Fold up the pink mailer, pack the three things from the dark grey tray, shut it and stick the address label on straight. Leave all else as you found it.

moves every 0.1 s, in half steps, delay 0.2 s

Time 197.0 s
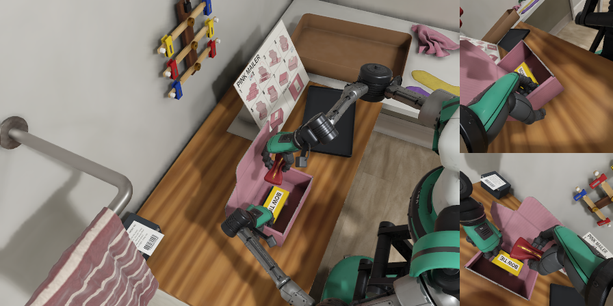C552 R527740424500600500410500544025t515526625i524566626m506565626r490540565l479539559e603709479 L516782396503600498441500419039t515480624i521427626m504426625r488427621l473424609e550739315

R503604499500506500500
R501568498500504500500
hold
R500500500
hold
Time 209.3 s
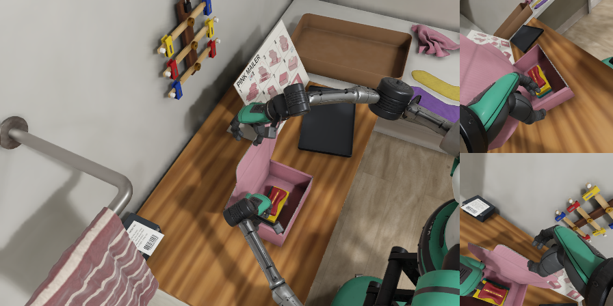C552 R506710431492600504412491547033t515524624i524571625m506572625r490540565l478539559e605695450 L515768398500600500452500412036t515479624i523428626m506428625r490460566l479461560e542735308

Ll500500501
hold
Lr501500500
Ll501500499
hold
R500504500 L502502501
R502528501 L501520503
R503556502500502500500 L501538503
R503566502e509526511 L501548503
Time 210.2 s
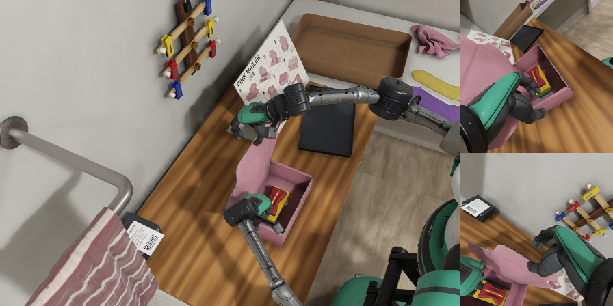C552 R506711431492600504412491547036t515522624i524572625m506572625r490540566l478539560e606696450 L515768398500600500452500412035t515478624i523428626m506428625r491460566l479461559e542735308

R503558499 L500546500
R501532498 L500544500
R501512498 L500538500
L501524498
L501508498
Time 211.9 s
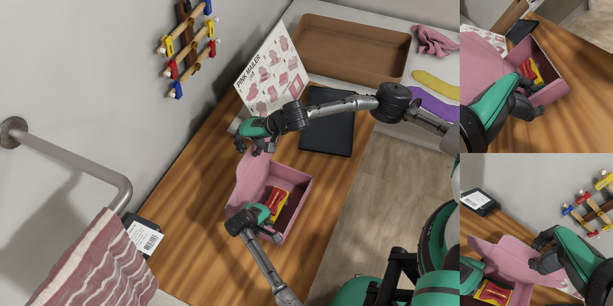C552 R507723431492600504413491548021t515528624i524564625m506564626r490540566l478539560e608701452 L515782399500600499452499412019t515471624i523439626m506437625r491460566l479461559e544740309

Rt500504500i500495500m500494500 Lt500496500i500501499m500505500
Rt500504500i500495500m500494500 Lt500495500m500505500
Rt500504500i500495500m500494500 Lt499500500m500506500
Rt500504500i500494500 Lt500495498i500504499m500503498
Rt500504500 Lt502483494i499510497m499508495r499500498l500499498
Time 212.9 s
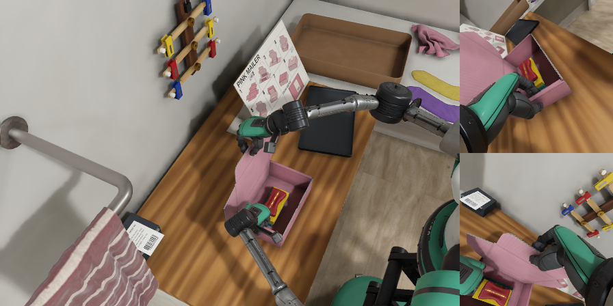C552 R507724431492600504413491548000t515537624i523551625m507551625r490540566l479539559e607701452 L515782399500600499452499412004t516464624i524446625m509445625r490460563l479461557e544740309

Ri497487494m497485492r500500497l501500497 Lr500500497l500500498
Ll500500498
Ri498487494r500500497
Ri500486494r500500497l500500498 Lr500499498l500499498
hold
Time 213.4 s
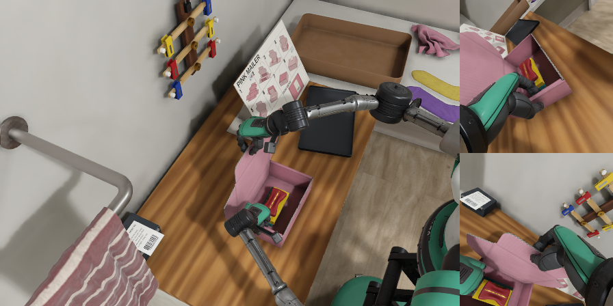C552 R507724431492600504413491548000t514538624i520550624m506550625r491540561l479539555e607701452 L515782399500600500452500412004t516464624i525446625m509446625r491460560l479460554e544740309

Ri497488495r499501497l500501498
L500504500r499499498l500499499
R504498498502500501500 L500508500
R522502488507500512500r500501499l500501499 L500512500
R539506481513500523500 L501516498
R536508483518500531500 L501516498t503471487r500498499
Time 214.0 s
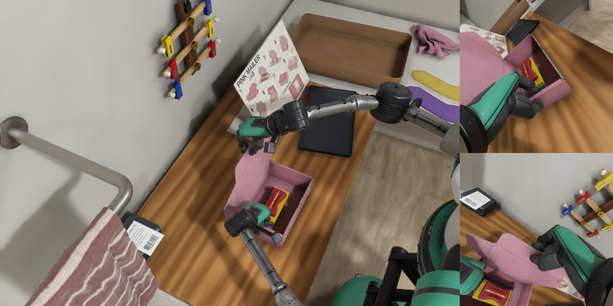C552 R507723431491599505413490548000t515538624i524550625m506550625r490541557l479540552e609702453 L515782399500600500452500412004t516464624i525446625m509446624r490458556l478458551e544740309

R520510492518500531500m498485491r500501499l500501499
R507512497518500531500
R506512499516500530500
R506514499516500530500t503528487r499502499e525518512
R504516501518500531500e522518510
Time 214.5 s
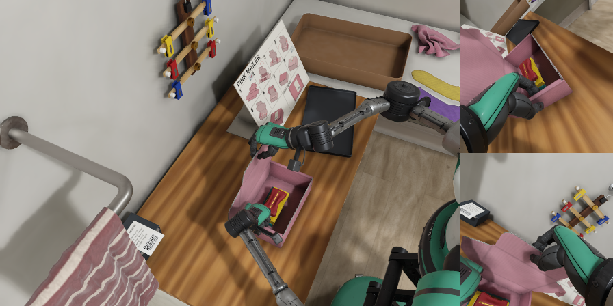C552 R513724428464591520420459544000t516538624i524550625m507550625r490542556l478542551e618707459 L515782399500600500452500412004t516464624i525446625m509446624r490457556l478458551e545740309

R503518499518500531500
R503520499518500531500
R506520499518502531500
R508524498518502531500
R509524497519500532500 Lt504471487
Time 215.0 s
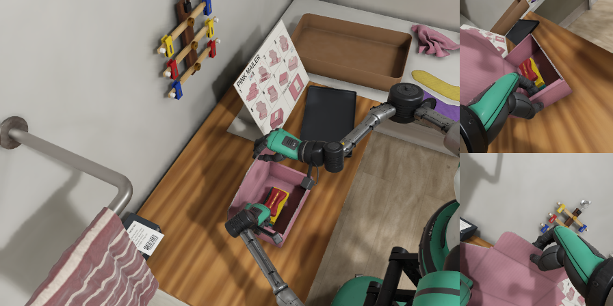C552 R514724427443576531433435536000t516539623i524551625m507550626r490543555l478542551e622711461 L515782399499600500452500412004t516464624i524446625m509446624r490457556l478458551e545740309

R509526497519500532500t503526487i495486493m497483489e513528499
R512530496519502532500e509528497
R515536496518502531500e507532493
R518546495515502527500t503524489i499484493e508536491
R517558497512500522500e508536488
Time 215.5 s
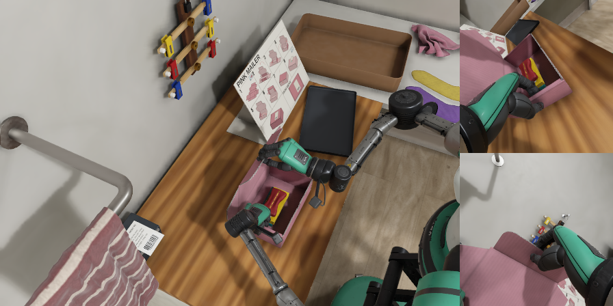C552 R518727424423549542457413523000t515540623i519552625m506552626r490543555l478542551e625720460 L515782399500600500452500412004t516464624i525446625m509446624r490457556l478458551e545740309

R512572501507500512500i501483492e504534486
R504574505504502505500e502530487
R498554506
Rt502528487i498488495m498482490 Lt505471487m496514493
Rt502528487i495486494m498482491
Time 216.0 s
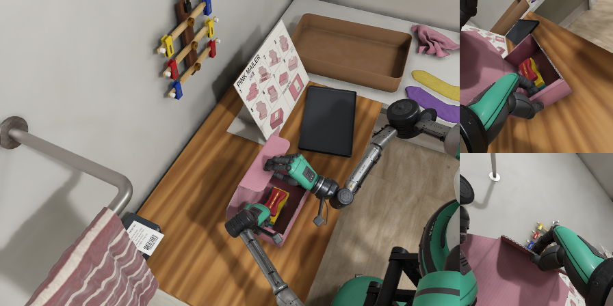C552 R521737423417532545472405515000t516538624i524551625m507553626r490543555l478542551e626727458 L515782399499600500452500412004t516464624i524446625m509446624r490457556l478458551e545740309

hold
Rt502525489i496486494m498483492
R496526507t502511496i502492497m500492496
R498528506495500489500t501499500i504499500m501499500
R501528503t500499500i502500499m499500499
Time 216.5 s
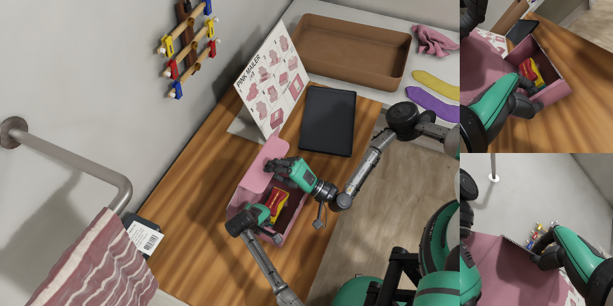C552 R521738423416530546473405515000t516539623i521553626m507555627r490543555l478542551e626727458 L515782399499600500452500412004t516464624i524446625m509446625r490457556l478458551e545740309

R501524503495500489500t500498500i500500499m499499499
R500522500t500499499i500499498m499499498
R502520501t500498499i499501499m499500498
R503518499497500493500t499492499i499510499m499507497r500498504l500498504
R502516501t499485500i500516499m499512497l500499503
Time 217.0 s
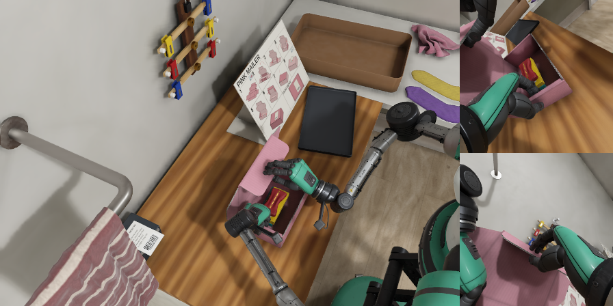C552 R523741422417535544470406517012t516533624i525558626m507561627r490543555l478542551e627728458 L515782399499600500452500412004t516465624i524446625m509446625r490457556l478458551e545740309

R502516501499502494500t499481501i500519498m499518497r500498507l501498506
R502514501499502494500t499483501i499522497m499519497l501499503
R503514499t500492500i497517497m499515497r500500502l500500502
R503512499498500496500t500498500i497511498m500509498r500500502l500500502
R503512499498500496500i498504500m500502500r500500502
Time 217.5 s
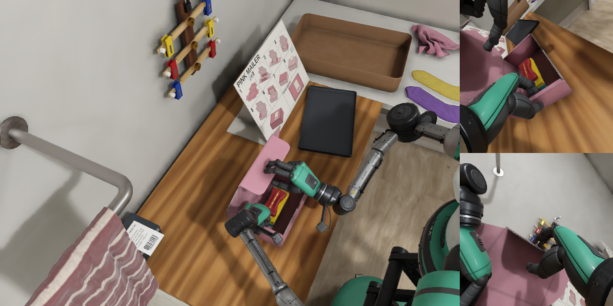C552 R524744421419538544467408518057t515513624i524584623m506585623r490541562l478539556e628729458 L515782399500600500452500412004t517465624i525446625m509446625r490457556l478458551e545740309

R504512501498500496500i499498501m500497501
R506514499495502489500i499495502m500494502r500500502l501500502
R506516499489502481500i499492502m500491502
R503516499483500472500i500491502m500490502e503486509 Lt506471486m496514492
R502516501482500466500i500491501m501489501r500499501
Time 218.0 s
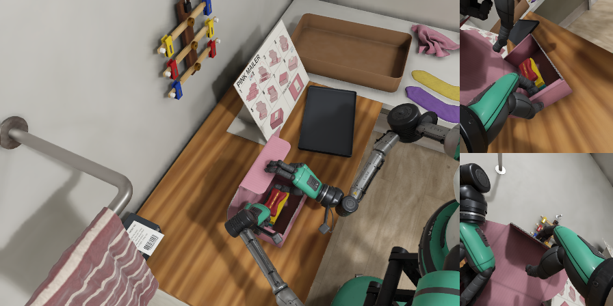C552 R526747420421543543462410521063t515513624i522591624m506590623r490541565l478539559e629729458 L515782399500600500452500412004t517464624i525446625m509446625r490457556l478458551e545740309

R499516502481500463500i500492501m501489501
R496514502481500463500i501495501m500488500
R496510502485500473500i502499501m500490500
Ri502501500m499493499
hold
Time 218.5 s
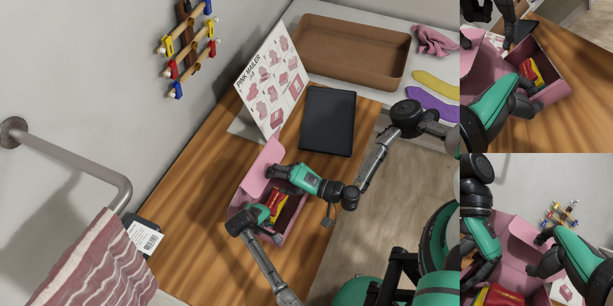C552 R527750420437569535439428533052t515513624i522580626m507580625r490540566l479539560e629726460 L515782399499600500452500412004t517465624i525446625m509446624r490457556l478458551e545740309

hold
Rm500501501
R509504501t500505500i500495500m500495501 Lt503483494i498507497m497509496
R534504499t500510500i500489500m500496501 Lt500498500i500501500m500501500
R556502499t500505500i500490500m500495500e534494518 Lt500501500i500499500m500499500
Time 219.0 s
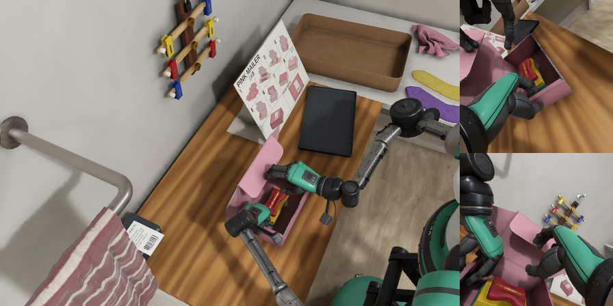C552 R527751420439572534437430535051t515513624i524581625m506576625r490540566l479539560e630726460 L515782399500600500452500412004t517465624i525446625m509446624r490457556l478458551e545740309

R563500499t500504500i500495500 Lt500501500i500498500m501498500
R559496509497500498500i500499500m500498500 Lt500501500i500498500m500498500
R554496527492498497500t500509498i500497499m500495498r500500498l500500499 Lt500502500i500497500m501498500
R545492555482498498500t500503500i500498500m501500500r501500500l500499500 L500494500t500508500i500491500m500490500r500502503l500501502
R534492583475498498500t500506499i500496499m500498499r500500499e601448532 L500478500t499512500i500487500m499487500r500501503l500501503
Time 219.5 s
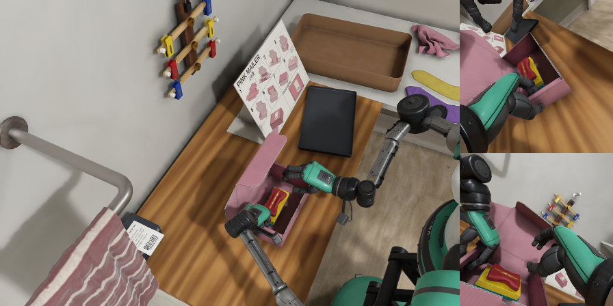C552 R541751421439573532437431536036t515521624i524572626m506570625r490540566l479539560e641724465 L515784399500600500452500412009t517468624i525444625m509443625r490457555l478458551e545740309

R525490599469498496500t500498501i500500501m500503501r500500501l500500501e610438526 L499454497t499508500i499489500r500501505l501503504
R523490605467498495500i500501500e608434515 L500430493t499503500m498494500r500501503l501501505
R523490605468498493500 L498424489501496498500m498498500r500503504l500500503
R521490605469496496500 L494436484505490496500r500502504l500500503
R513492605468496498500 L488456482508482491500
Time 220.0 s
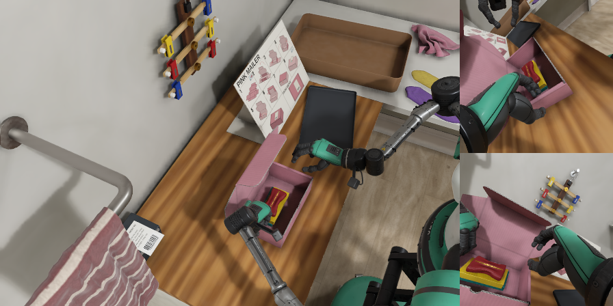C552 R548750440441579515434442548030t515524624i524570626m506570625r490540566l478539560e662713470 L515776398500600499452499412032t516477624i524431625m508431625r490458560l479461555e543738308

R503492606464494503500 L484468484511474488500r500500502
R495494605462492506500 L481478485510468485500r500500502l501500501
R490496604463492509500 L480482484512466486500
R478496594464492510500 L479484481512466486500r500499501l500500501
R461498568468494508500 L479484481512466486500r500499501
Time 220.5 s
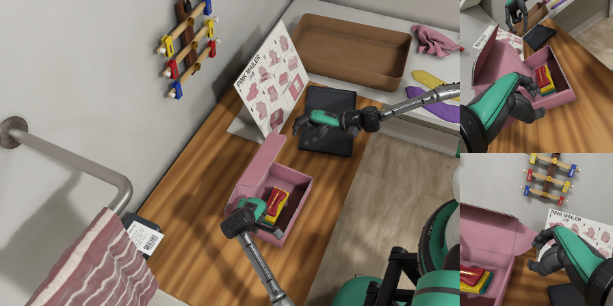C552 R550748469442580485430460560032t515524624i524570625m506571625r490540566l478539560e679703469 L512764394508599508472510405032t515477624i524430625m507430625r490461565l479461559e543738299

R442498540473496504500e437492515 L479484481512468486500
R426502517476496500500e420484516 L479484481513468485500
R432500507483498500500e425482512 L479484481513466485500
R463502502e461492505 L479484481512466486500
R490498501497500501500e487500501 L482482481513468487500e511504462
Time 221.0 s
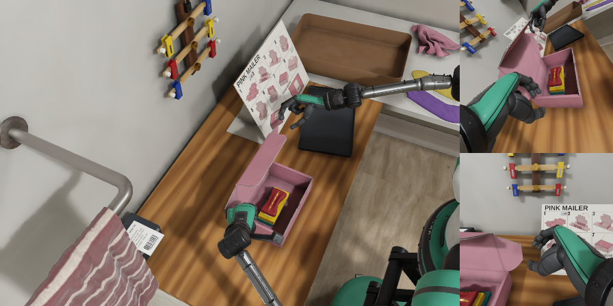C552 R537748480440571463429473565032t515524624i524571625m506571625r490540566l478539560e664700472 L507759390516596523503522403032t515477624i524430625m507430625r490460566l478461559e546741290

L483482482513468487500
L483482482512466486500
R502502501 L481484482512466486500
L479486481512466486500
L481486482512468486500
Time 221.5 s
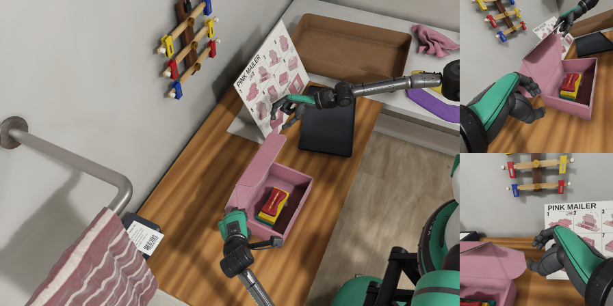C552 R535747481440570461429474565032t515524624i524571625m506571625r490540566l478539560e662700472 L502755385519591538534530411032t515477624i524430625m507430625r490460566l478461559e550743281

L482484481512468486500
L483484482512468486500
L482484483512466486500
L482486488512466486500
L482488490512466486500
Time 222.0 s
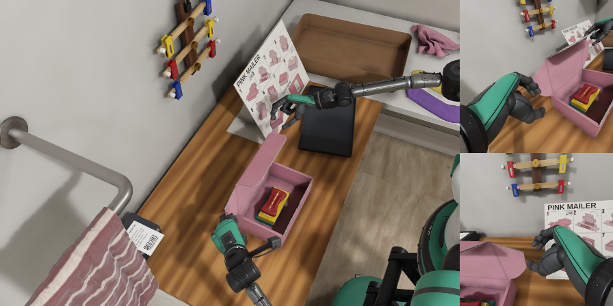C552 R535748481440570461429474565032t515524624i524571625m506571625r490540566l478539560e662700472 L496751381516584552562533428032t515477624i524430625m507430625r490460566l478461559e554744275

L483488496512466486500
L479490505512466486500
L472492520513466487500
L465494534513466487500
L465498549512466486500
